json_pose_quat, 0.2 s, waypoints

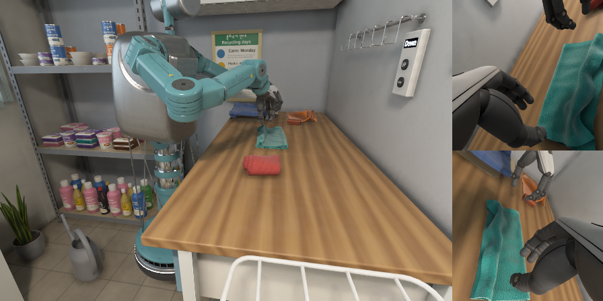R 480 -104 952, 4 6 -100, 49 87 7, 30, tips 15 24 125, 21 69 125, 5 69 125. L 499 114 952, 6 -4 -100, -79 61 -7, 41, tips 15 -19 124, 21 -75 126, 4 -75 125. Base. Camera 485 -1011 1163, -17 92 -36, 98 17 -2
{"right": {"position": [0.480, -0.104, 0.952], "rotation": [0.009, 0.255, 0.966, 0.035], "gripper": 0.030, "thumb": [0.015, 0.024, 0.125], "index": [0.021, 0.069, 0.125], "middle": [0.005, 0.069, 0.125]}, "left": {"position": [0.499, 0.114, 0.952], "rotation": [0.015, -0.440, 0.897, -0.032], "gripper": 0.041, "thumb": [0.015, -0.019, 0.124], "index": [0.021, -0.075, 0.126], "middle": [0.004, -0.075, 0.125]}, "base": [0.000, 0.000, 0.000]}

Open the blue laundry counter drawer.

{"right": {"position": [0.474, -0.124, 0.954], "rotation": [0.012, 0.276, 0.960, 0.041], "index": [0.022, 0.069, 0.126]}, "left": {"position": [0.501, 0.101, 0.950], "rotation": [0.013, -0.392, 0.919, -0.028], "gripper": 0.042, "thumb": [0.015, -0.018, 0.124], "middle": [0.004, -0.076, 0.125]}}
